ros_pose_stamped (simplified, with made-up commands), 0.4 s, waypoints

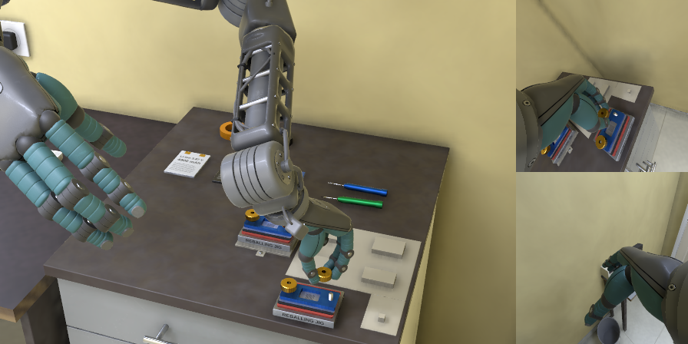R 571 -60 1243, 46 52 -72, 81 -58 10, 96, tips 15 -12 123, 21 106 124, 4 106 125, -13 107 122. L 520 320 871, 0 -1 -100, -28 -96 1, 16, tips 14 -31 124, 24 -62 125, 6 -62 125, -10 -43 56. Base. Camera 966 -362 1547, -54 65 -53, 77 64 -1
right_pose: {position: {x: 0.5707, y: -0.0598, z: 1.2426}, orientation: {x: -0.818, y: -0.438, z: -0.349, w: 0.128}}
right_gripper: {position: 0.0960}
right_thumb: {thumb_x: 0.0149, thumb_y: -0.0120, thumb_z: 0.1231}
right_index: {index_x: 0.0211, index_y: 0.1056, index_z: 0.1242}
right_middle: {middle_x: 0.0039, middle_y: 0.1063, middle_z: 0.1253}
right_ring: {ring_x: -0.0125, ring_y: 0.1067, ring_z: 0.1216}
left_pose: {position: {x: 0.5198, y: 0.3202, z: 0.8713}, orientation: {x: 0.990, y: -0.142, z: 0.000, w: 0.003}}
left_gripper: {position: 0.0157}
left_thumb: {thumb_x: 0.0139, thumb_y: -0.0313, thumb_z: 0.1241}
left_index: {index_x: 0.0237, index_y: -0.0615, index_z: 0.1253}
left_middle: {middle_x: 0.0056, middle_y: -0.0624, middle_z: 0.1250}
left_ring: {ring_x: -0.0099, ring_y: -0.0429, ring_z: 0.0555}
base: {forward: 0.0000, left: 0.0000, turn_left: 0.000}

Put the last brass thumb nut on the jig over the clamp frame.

right_pose: {position: {x: 0.5709, y: -0.0597, z: 1.2429}, orientation: {x: -0.818, y: -0.438, z: -0.349, w: 0.129}}
left_pose: {position: {x: 0.5351, y: 0.3181, z: 0.8594}, orientation: {x: 0.997, y: -0.080, z: 0.004, w: -0.001}}
left_gripper: {position: 0.0010}
left_thumb: {thumb_x: 0.0156, thumb_y: -0.0449, thumb_z: 0.1201}
left_index: {index_x: 0.0225, index_y: -0.0537, index_z: 0.1229}
left_middle: {middle_x: 0.0055, middle_y: -0.0557, middle_z: 0.1223}
left_ring: {ring_x: -0.0099, ring_y: -0.0425, ring_z: 0.0558}
base: {forward: 0.0000, left: 0.0002, turn_left: 0.000}
